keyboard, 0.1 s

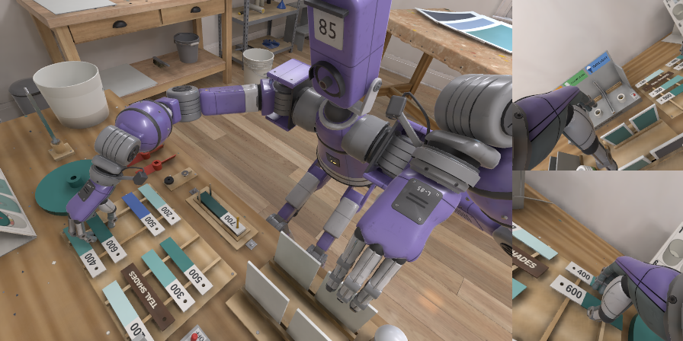R -334 591 365, -1 100 -2, -70 -2 -71, 32, tips 15 23 124, 24 70 125, 7 70 125, -10 40 66. L 163 333 179, 0 100 0, 69 0 72, 96, tips 15 12 123, 21 -106 124, 4 -106 125, -13 -107 122. Base. Camera 632, 5 71 71, 100 -7 0

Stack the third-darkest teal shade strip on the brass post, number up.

R> d1 f5
